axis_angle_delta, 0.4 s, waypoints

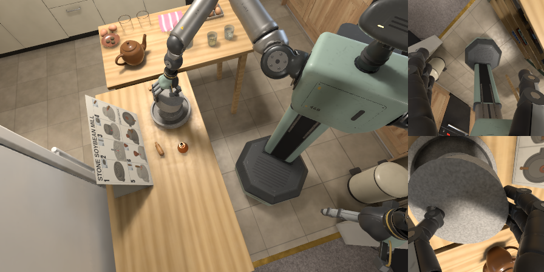R 218 -688 152, 23 -24 -94, 67 -66 34, 80, tips 0 -54 144, 23 46 147, 0 44 147, -23 46 147. L 466 135 420, 0 0 -100, 0 -100 0, 126, tips 0 76 145, 23 -74 147, 0 -74 147, -23 -74 147. Base. Camera 663 -187 1065, -34 -22 -91, -48 88 -4

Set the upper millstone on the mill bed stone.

right position: 0.3 0.1 -0.6; rotation: 0.69 0.72 -0.01 5.1; gripper: 6.6; thumb: 0.0 4.2 -0.6; index: 0.0 -2.1 -0.2; middle: 0.0 -2.0 -0.2; ring: 0.0 -2.1 -0.2
left position: 0.0 0.2 0.0; rotation: -0.85 -0.53 0.03 0.2
base: 0.1 0.0 0.0
